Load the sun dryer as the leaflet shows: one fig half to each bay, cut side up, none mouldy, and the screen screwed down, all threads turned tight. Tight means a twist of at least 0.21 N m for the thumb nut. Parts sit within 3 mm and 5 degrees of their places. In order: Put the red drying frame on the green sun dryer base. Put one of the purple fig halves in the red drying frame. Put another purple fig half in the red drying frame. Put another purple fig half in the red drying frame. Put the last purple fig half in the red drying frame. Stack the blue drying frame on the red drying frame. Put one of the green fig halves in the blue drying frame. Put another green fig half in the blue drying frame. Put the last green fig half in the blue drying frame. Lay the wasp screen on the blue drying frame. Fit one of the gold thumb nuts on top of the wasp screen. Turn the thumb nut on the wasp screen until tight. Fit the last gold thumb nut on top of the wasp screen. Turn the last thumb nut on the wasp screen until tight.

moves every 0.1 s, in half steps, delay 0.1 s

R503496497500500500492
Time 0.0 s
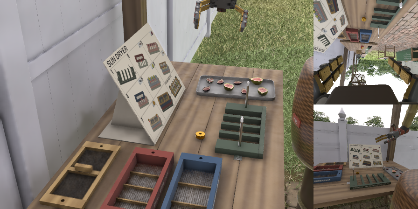C528 R547591553478544413598510481132e617484569

R495502486
R484512469502500499500
R470526444504502499500
R457538424507502498500
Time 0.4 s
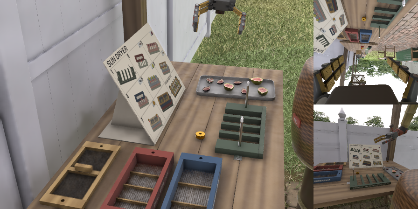C528 R544594547479545413598510481124e615484567

R450544410509504496500
R447546407509504496500
R447544407511504497500
R447546407511504497500
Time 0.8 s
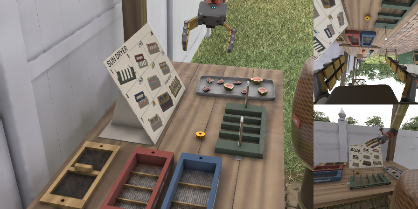C528 R532604528479551417598508480124e606487559

R445546406511506497500
R447548407511506497500
R447546407514506495500
R447546407514506495500
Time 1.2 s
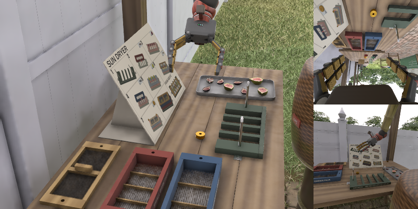C528 R520615509479559422597506478124e597491549

R445546406512506495500
R445546406511506497500
R445546408511504497500
R446544408512504495500
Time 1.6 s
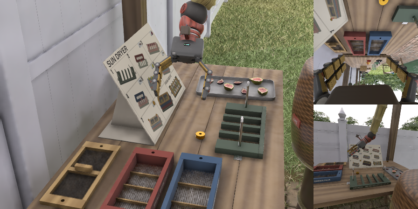C528 R508625489480566428597504476124e588497537

R444546410512506495500
R445546408511506497500
R446546408509504496500
R446544410509504496500
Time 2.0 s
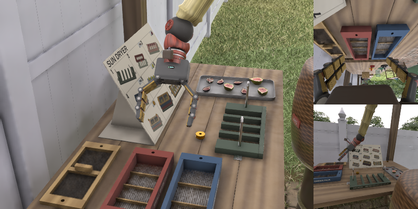C528 R497635470481572434597501474124e578506525

R445544412507504498500
R449540415507504498500
R459532431504504499500
R470522450504504501500
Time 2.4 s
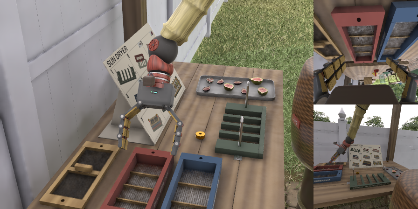C528 R486644452482576438596500472124e571516513

R482510474502502501500
R492500492
R499496502
hold
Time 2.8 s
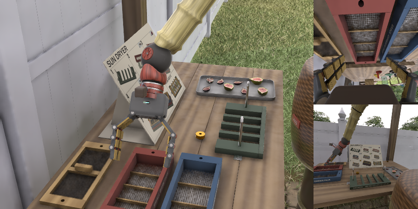C528 R483646449482577439596500471124e569519511

hold
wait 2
R503494503
R503492503
hold
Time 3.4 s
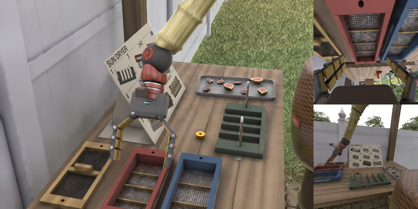C528 R483646449482577439596500471124e569519511

hold
hold
R497518495
R493540488
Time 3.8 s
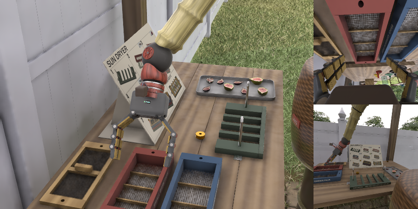C528 R483647448482577439596500471124e569520511

R494556484
R494550486
R497544489498502501500
R500536492
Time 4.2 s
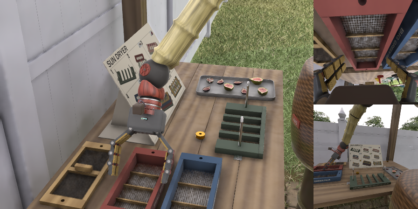C528 R481659445482577438596500471124e564529508

R503522497
hold
hold
R501494502500500500480
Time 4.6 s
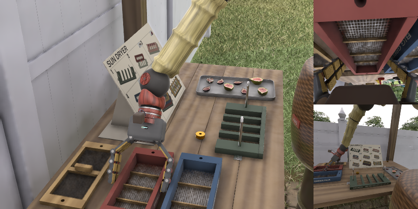C528 R481662444481576438596500471124e564532507

hold
hold
hold
hold
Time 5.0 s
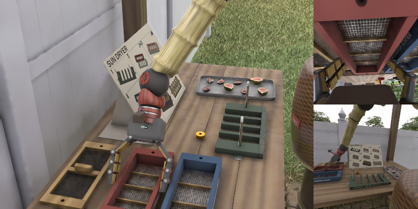C528 R481662444482576438596500471116e564532507

hold
hold
hold
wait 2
R504472501
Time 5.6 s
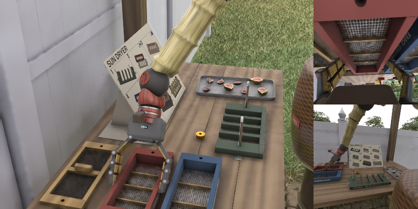C528 R481662444482576438596500471116e564532507

R503444503
R505416505
R516410519
R535424547
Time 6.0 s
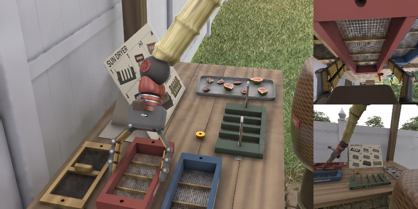C528 R482649445481576438596500471116e568521509

R555444578
R570466598
R575474604
R576480606
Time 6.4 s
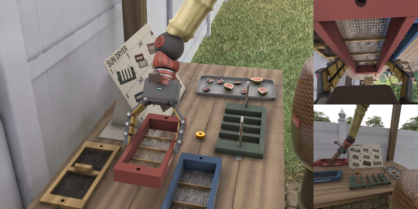C528 R495640463481576438596500470116e577508519

R576480606
R576480606
R576478606
R576478606
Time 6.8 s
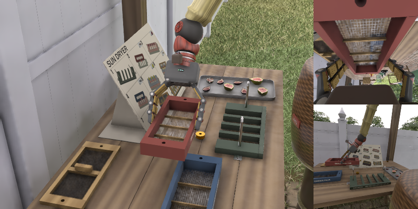C528 R510636485481576438596500470116e586499531

R579480605
R576480606
R576480606
R576480606
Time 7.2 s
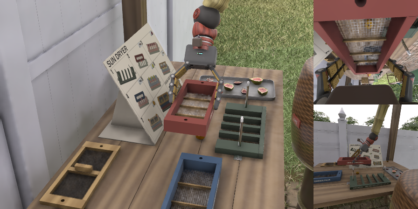C528 R526633506481576438596500471116e596492543

R577480604
R575480604
R571482596
R556486576502498501500
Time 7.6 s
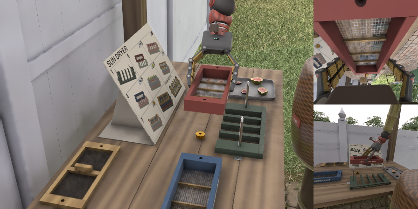C528 R541629527481576438596500471116e607487553

R538490552
R520494526
hold
R502498499501500498500
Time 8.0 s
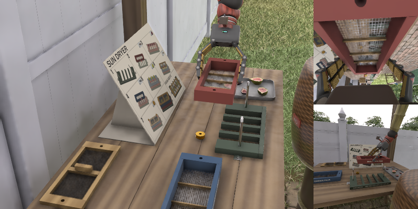C528 R546628534481576438596501471116e610486556

hold
hold
hold
hold
R519496484
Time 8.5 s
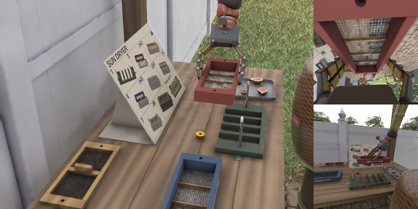C528 R546628534481577438596500471116e610486556

R536496466
R557496445
R566494435
R566496435e527486470
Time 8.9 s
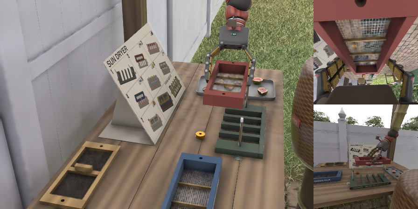C528 R556628524481577439596501471116e616483550

R557500445499498498500e517492478
R537506465e501502488
R519514484e488508497
R507510498e487508503
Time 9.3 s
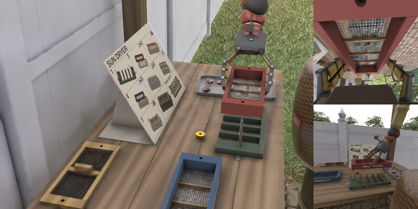C528 R564630515482577438596499472116e618482547

Re491504502
hold
hold
hold
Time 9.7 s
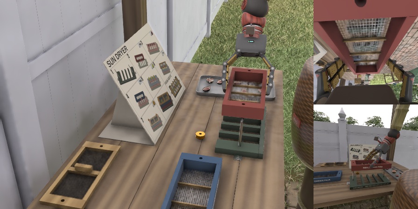C528 R564631515482576438596499472116e618482547

hold
R502498501
R502502501
R502508501
R502508501
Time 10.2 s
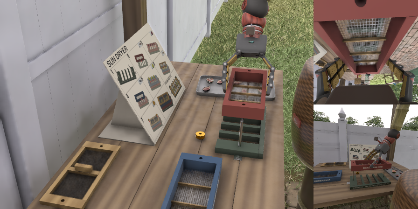C528 R564632515482576438596499472116e617483547

R502508501
R501508502
R502508501
R502508501
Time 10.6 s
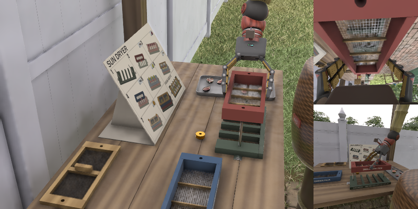C528 R564634515482576438596499472116e614485548

R504508501
R503508503
R501506502
hold
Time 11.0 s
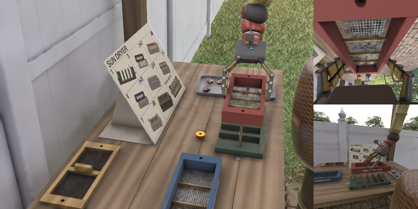C528 R564637515482576438596499472116e613486548

hold
hold
hold
R504516501
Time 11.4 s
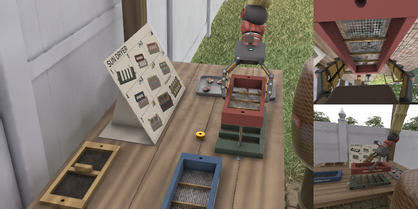C528 R564637515482576438596499472116e612487548

R504538501502502501500
R501554502
R501556502
R503556503
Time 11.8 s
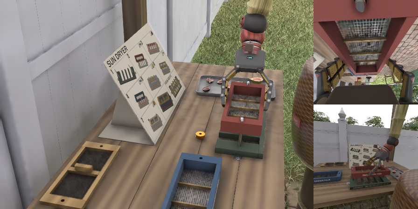C528 R564647515482576438596499471116e605494550

R503552503
R503538503501500502500
R504524501501500502516
R504510501
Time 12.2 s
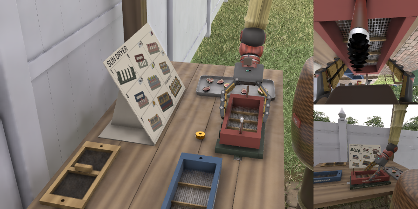C528 R564656515481576438596500471116e599502552

hold
hold
R501496502
hold
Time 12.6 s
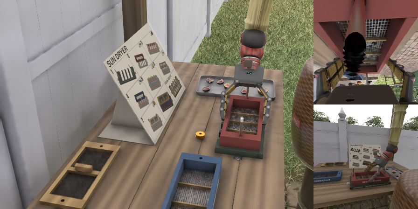C528 R564657515481576438596500471122e599502552

hold
hold
hold
hold
R502472501
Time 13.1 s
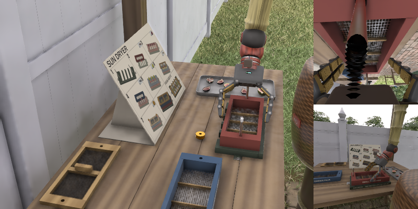C528 R564657515481577439596500471132e599502552

R502444501
R502418501
R502404501500498500460
R498392506505492504460
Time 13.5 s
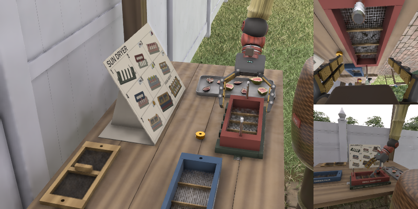C528 R564642516481577439596501471132e610490549

R495392517513484506460
R484418552520476510500
R470454587523470513500
R458492613527462514460
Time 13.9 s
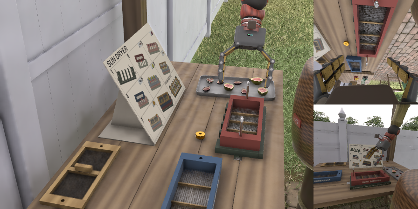C528 R561626525483583447598511486120e623478547

R456516623534456513460
R462530624536452514460
R470536624538450513460
R482538626539446511464
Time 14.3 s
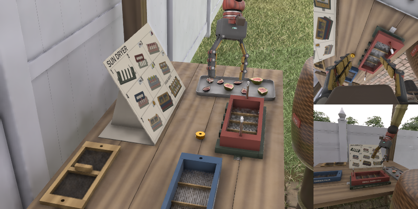C528 R553631550490592463596519523088e616481553

R492540626539444509500
R504540628538444506500
R512542628535446501500
R521542626534446499500
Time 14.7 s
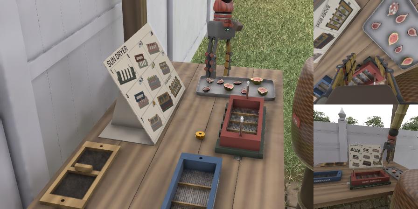C528 R553639576497599484578513561057e609486560

R528542624532448496500
R533540619528454495500
R536538610524462494500
R530528585518472495500
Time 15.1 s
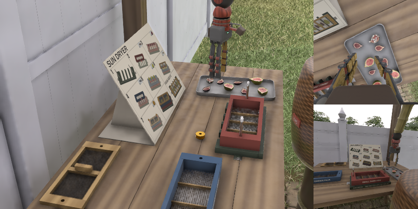C528 R559648601502600502554498584057e606491569

R523520558512482495500
R513508528507490496500
hold
R502498499
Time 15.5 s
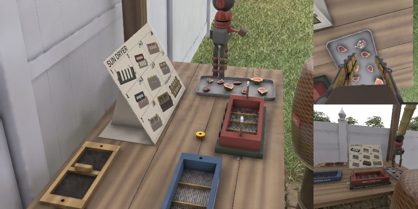C528 R562651609504600507546492588057e605493572

hold
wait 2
R502498499
R503498497
hold
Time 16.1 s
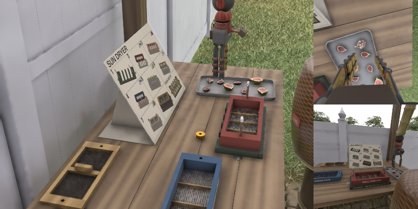C528 R562651608504600508547491588057e605493572

hold
hold
R501512502502510501492
R501526504502516501500
R501534502500514500500
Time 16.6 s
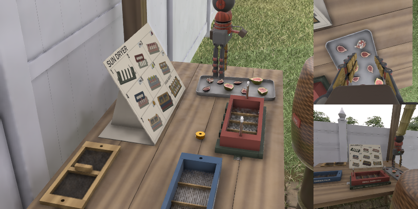C528 R562653609504600508550491586057e603496573

R499530502499508502500
R502526501
R502522499
R503512497
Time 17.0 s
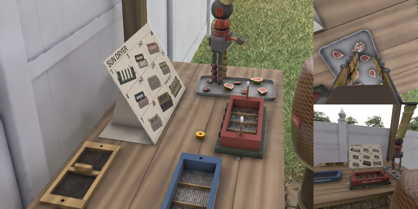C528 R561660610504600507555492583049e600500576

hold
hold
hold
hold
hold
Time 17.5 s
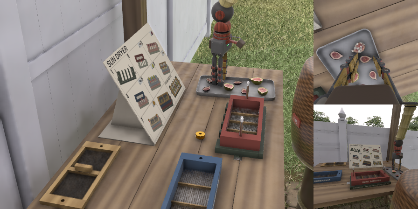C528 R562661609504600507555492583049e600500576

R502496499500500500489
hold
R502496501
hold
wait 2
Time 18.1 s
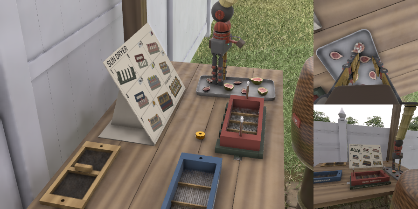C528 R562661610504600507555492583041e600500576

hold
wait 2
R503472497500498500500
R502448494500494500500
R494440476500488500500
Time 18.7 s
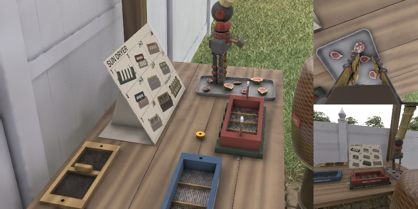C528 R561658610504600507554492584040e602497574

R487454451498480499500
R473468418498466499500
R463478394498456499500
R458482381498448499500
